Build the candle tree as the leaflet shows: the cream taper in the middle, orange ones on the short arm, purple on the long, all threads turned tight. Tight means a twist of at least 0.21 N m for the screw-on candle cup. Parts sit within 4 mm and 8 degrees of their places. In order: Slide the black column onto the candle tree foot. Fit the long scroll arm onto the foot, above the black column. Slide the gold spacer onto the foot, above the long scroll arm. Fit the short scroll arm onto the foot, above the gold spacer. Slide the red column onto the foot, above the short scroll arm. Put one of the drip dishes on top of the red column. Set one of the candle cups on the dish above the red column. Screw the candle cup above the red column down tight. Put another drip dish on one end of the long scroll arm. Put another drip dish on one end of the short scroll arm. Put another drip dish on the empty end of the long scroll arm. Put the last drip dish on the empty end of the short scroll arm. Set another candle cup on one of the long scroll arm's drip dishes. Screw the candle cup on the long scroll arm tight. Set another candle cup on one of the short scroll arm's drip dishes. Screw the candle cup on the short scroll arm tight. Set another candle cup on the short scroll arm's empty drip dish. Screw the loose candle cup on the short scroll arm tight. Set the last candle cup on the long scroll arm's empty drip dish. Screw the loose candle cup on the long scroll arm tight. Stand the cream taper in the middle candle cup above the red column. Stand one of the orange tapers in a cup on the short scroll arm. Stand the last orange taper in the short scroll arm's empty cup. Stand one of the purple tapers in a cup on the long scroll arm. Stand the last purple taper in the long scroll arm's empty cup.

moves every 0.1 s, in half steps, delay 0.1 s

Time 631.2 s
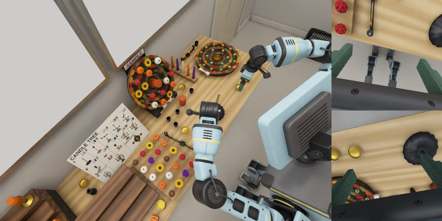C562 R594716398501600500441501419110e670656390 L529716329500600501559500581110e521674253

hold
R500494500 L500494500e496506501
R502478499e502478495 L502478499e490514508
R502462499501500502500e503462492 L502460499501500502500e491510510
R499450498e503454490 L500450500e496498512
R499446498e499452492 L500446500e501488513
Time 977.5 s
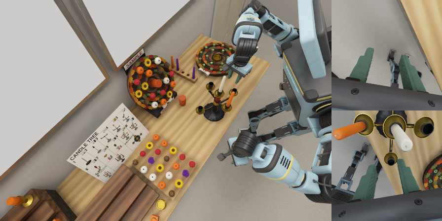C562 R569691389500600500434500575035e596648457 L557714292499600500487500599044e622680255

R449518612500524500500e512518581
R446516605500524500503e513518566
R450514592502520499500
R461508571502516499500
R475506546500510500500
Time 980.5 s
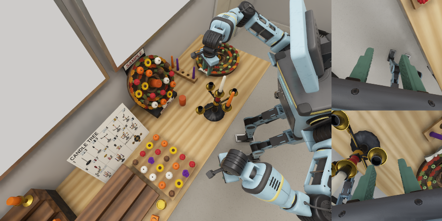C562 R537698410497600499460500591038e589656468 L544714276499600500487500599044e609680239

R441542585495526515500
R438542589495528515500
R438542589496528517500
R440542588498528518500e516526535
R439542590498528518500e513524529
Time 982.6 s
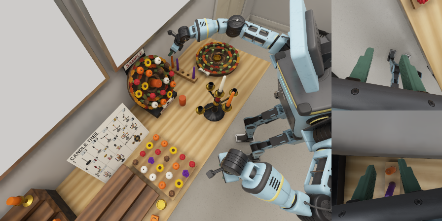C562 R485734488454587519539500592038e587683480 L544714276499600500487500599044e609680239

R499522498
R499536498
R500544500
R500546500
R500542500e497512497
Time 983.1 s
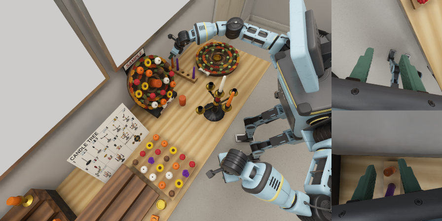C562 R485743488454587520540500592038e587686480 L544714276499600500487500599044e609680239

R500532500
R500518500
R500510500
hold
hold
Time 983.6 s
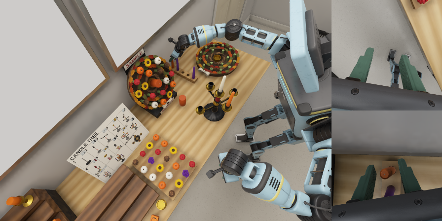C562 R485749488454587520540500592038e586688479 L544714276499600500487500599044e609680239

R500498500500500500462
hold
R500500500
hold
hold
hold
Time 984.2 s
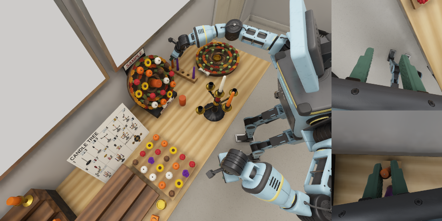C562 R485749487454587520540500592014e586688479 L544714276499600500487500599044e609680239

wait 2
R500484500
R500464500
R500444496500498500500
R502434484500492500500
R506428459500474500500
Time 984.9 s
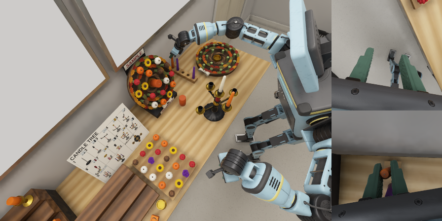C562 R485740487454587520539500592014e587685480 L544714276499600500487500599044e609680239

R509426434500456500500
R514424420500446500500
R521422410498442501500
R535424409498438501500
R551430409500436500500
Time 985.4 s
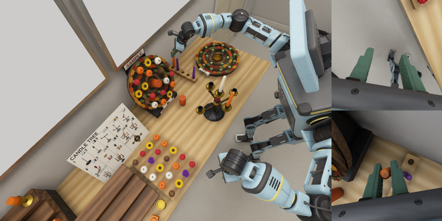C562 R489719467450586497494500600014e591677484 L544714276499600500487500599044e609680239

R565440413500438500500e528476523
R574446413498438501500
R581450417499438498500
R585452420499438498500
R587458421499440498500
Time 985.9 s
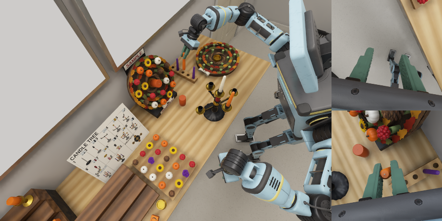C562 R509703443460587470439499579014e599672491 L544714276499600500487500599044e609681239

R592460421499440498500
R592460423499440498500
R591460426499442498500e504486499
R582464434499448498500e500484494
R569470445499456498500
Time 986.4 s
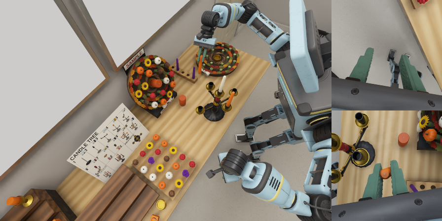C562 R533692423482587454406499535014e602669493 L544713276499600500487500599044e609680239

R548482462499468498500
R527486476500482500500
R513494489500492500500
hold
hold
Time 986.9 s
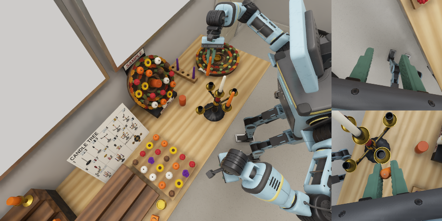C562 R543688415492587451401499515014e601667491 L544714276499600500487500599044e609680239

hold
hold
R503502490
R505504481
R510504464499500498500
R513506450
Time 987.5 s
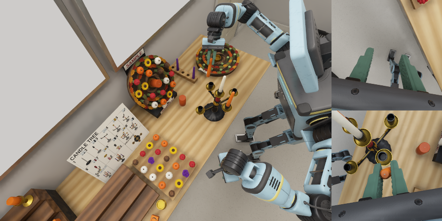C562 R544688412492587451401500515014e600667490 L544714276499600500487500599044e609680239

R515510449
R512510459
R506508472498498501500
R502506484
R502504493
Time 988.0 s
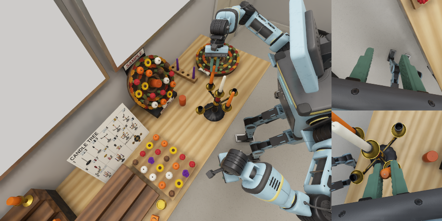C562 R547691401493586450401500514014e596667486 L544714276499600500487500599044e609680239

Re502494499
hold
hold
hold
R499502503
R499504503
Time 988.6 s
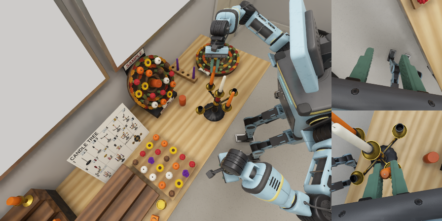C562 R547691401493586450401500514014e597666486 L544714276499600500487500599044e609680239

R500506500
R500508500
R500510500
R500510500
R500510500
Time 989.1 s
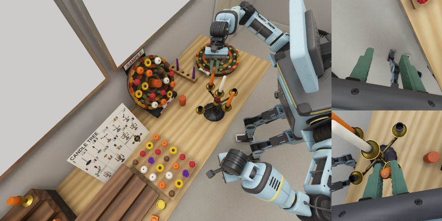C562 R547693401493586450401500514014e597667487 L544714276499600500487500599044e609680239

R498508501
R498508501
R500510500
R500510500
R500510500
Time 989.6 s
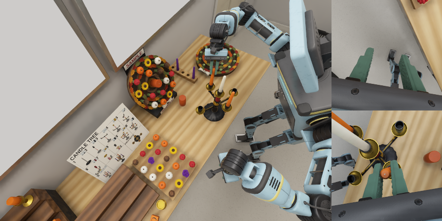C562 R547696401493586450401500514014e597668487 L544714276499600500487500599044e609680239

R500510500
R500508500
hold
hold
R500500500
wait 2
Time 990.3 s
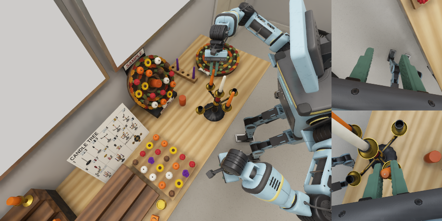C562 R547697401493586450401500514014e597669488 L544714276499600500487500599044e609680239

hold
R500500500500500500518
hold
hold
hold
R500494500
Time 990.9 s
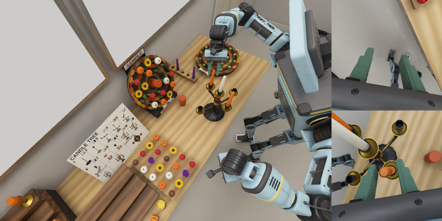C562 R547697401493586450401500514032e597669488 L544714276499600500487500599044e609680239

R500478500
R501458502
R497442503502502499500
R489444515502506499500
R473466541502514499500
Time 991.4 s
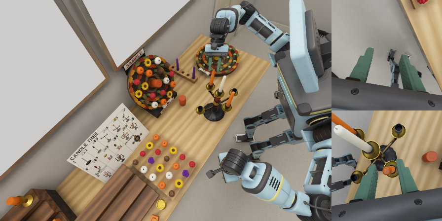C562 R546687402493587451401500515032e596666486 L544714276499600500487500599044e609680239

R457492566504522499500
R442514589506530498500e519504521
R435530598506534498503e519508522
R435546598506536498500
R438560595506536498500
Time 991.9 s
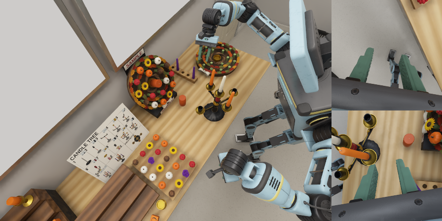C562 R532689423482589457408501540032e600665489 L544714276499600500487500599044e609680239

R439568592506536498500
R440572590507536497503
R444574588507536497500
R446576588505536496500
R444576588505536496500e492516497
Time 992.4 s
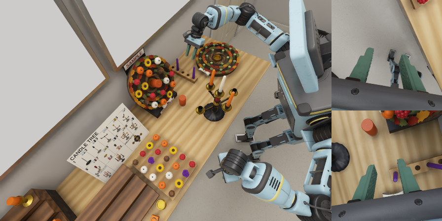C562 R516708448473591470427501568036e601673493 L544714276499600500487500599044e609680239

R443576586505536496500e486516491
R445572586505536496503
R448572582505534496500
R454566574503530497500
R463550559501524497500
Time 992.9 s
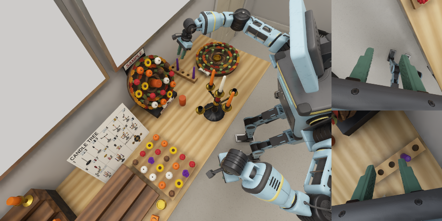C562 R501729472469594484453500588039e596679490 L544714276499600500487500599044e609680239

R475532540502516499500
R484518519502510499500
R492506507
R498502501
hold
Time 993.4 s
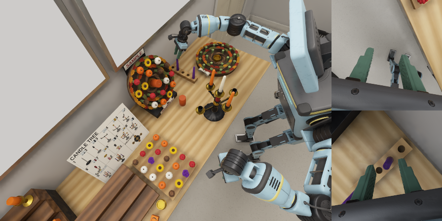C562 R496735480469594488464500593039e590684484 L544714276499600500487500599044e609680239

hold
R497510499501500502500
R496520495
R496534495
R496542495
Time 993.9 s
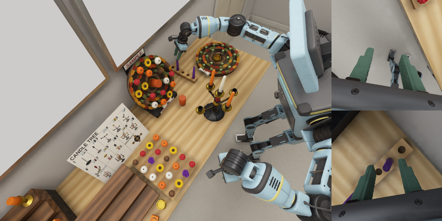C562 R495738479468594488464500593039e590685485 L544714276499600500487500599044e609680239

R499544498
R500540500
R500532500
R499520498
R500508500
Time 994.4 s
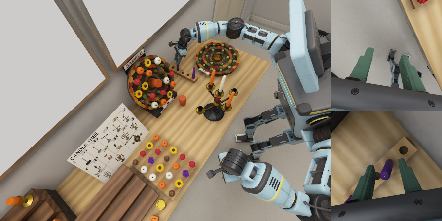C562 R495749479468594488463500593039e590690484 L544714276499600500487500599044e609680239

R500502500
R500500500498500501461
hold
hold
hold
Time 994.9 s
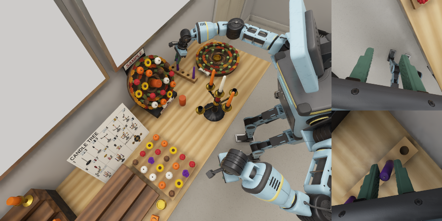C562 R495750479468594487463500593018e590690484 L544714276499600500487500599044e609680239

hold
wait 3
R500482500
R502462499500498500500
R505442496500494500500
R511430489500486500500
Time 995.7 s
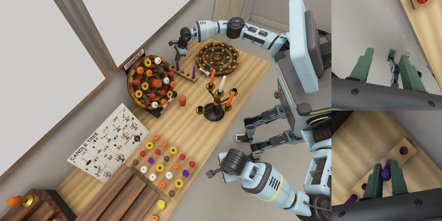C562 R495746479468594487463500593014e590688485 L544714276499600500487500599044e609680239

R527418470500464500500
R544410453500442500500
R556406446500430500500e521458515
R561408442500426500500
R567416435500422500500
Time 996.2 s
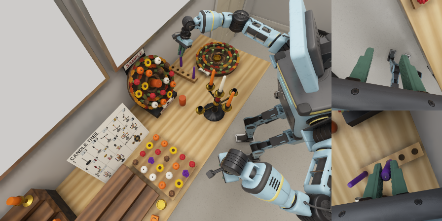C562 R504723470475594476430500571014e595679489 L544714276499600500487500599044e609680239

R575428428499420498500
R584442422499418498500
R590456418500418500500
R594472416500420500500
R596482415499422498500e504488500
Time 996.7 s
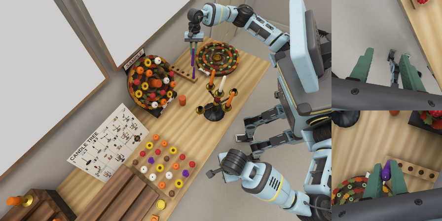C562 R525705450498594466400499504014e598673490 L544714276500600500487500599044e609680239

R594492416499424498500
R594498416499424498500
R594502416499424498500
R594502416499426498500
R594502416499426498500e476490471
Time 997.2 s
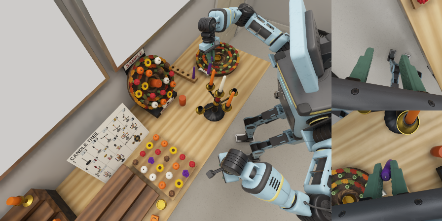C562 R551702428521594474422500437014e597672489 L544714276499600500487500599044e609680239

R591502420499428498500
R581502428500434500500
R569502439500444500500
R547502456499462498500
R527502475499478498500
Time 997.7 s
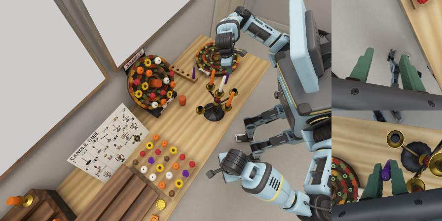C562 R574702408532594492476500403014e590669480 L544714276499600500487500599044e609680239

R513500489499488498500
hold
hold
R500500500
R502500499
R508502493
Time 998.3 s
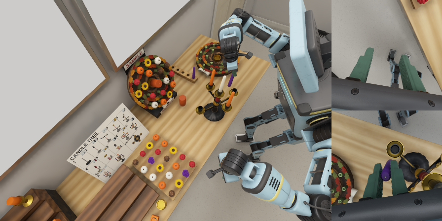C562 R578702404534594496486500401014e588669476 L544714276499600500487500599044e609680239

R518504485500502500500e500490496
R530508478
R535510474
R528512478500502500500
R516508487
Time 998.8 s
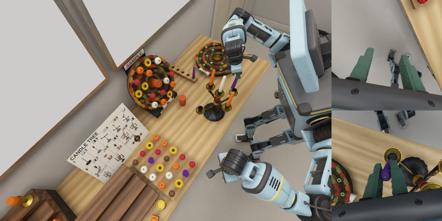C562 R584704400534594495485500401014e587668475 L544714276499600500487500599044e609680239

R506504493
hold
R500500500
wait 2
R500502500
R500504500
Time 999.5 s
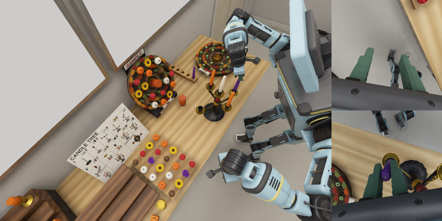C562 R586705398534594495485500401014e587668474 L544714276499600500487500599044e609680239

R500506500
R500508500
R500510500
R500510500
R500510500
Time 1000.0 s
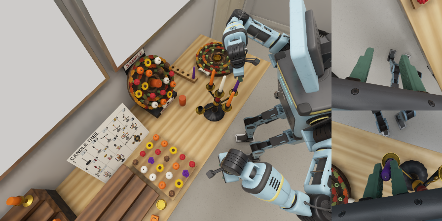C562 R586707398534594495485500401014e586669475 L544714276499600500487500599044e609680239

R500510500
R500510500
R500508500
R500508500
R500510500
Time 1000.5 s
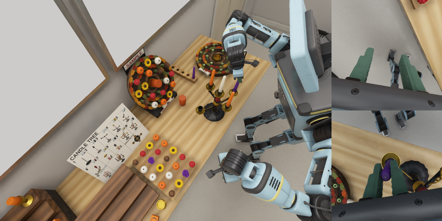C562 R586710398534594495485500401014e586671475 L544714276499600500487500599044e609680239

R500510500
R500508500
R500506500
R500500500
hold
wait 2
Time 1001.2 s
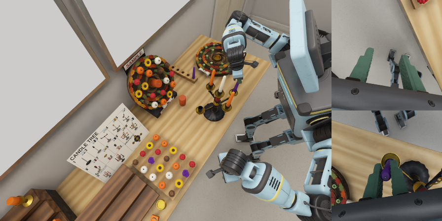C562 R586712398534594495485500401014e586672475 L544714276499600500487500599044e609680239

hold
hold
R500500500500500500518
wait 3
R498492501
R500474500
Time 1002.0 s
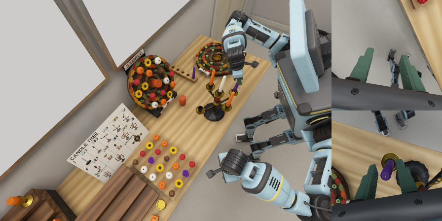C562 R587712398534594495485500401032e586672475 L544714276499600500487500599044e609680239

R500456500
R499444503
R489450511500506500500
R472476528499518498500
R451506549499530496500e525512542
